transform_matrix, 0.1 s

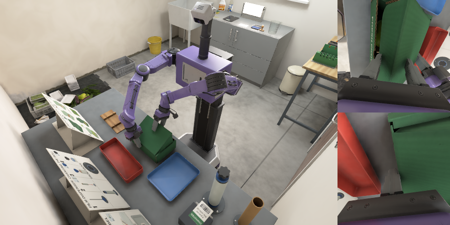R 622 16 65, -1 34 -94, -100 -4 0, 0. L 475 31 127, 43 2 -90, 90 3 43, 59. Base. Camera 986 694 1066, -48 -53 -70, -73 68 -1
right matrix: 0.037 -0.999 -0.014 0.622 -0.940 -0.039 0.340 0.016 -0.340 0.001 -0.940 0.065; gripper: 0.000
left matrix: -0.037 0.901 0.433 0.475 0.999 0.032 0.018 0.031 0.002 0.433 -0.901 0.127; gripper: 0.059
base: 0.000 0.000 0.000

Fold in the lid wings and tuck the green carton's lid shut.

right matrix: 0.036 -0.999 -0.015 0.622 -0.939 -0.039 0.341 0.016 -0.341 0.001 -0.940 0.065
left matrix: -0.037 0.885 0.465 0.475 0.999 0.033 0.017 0.032 -0.001 0.465 -0.885 0.117; gripper: 0.058
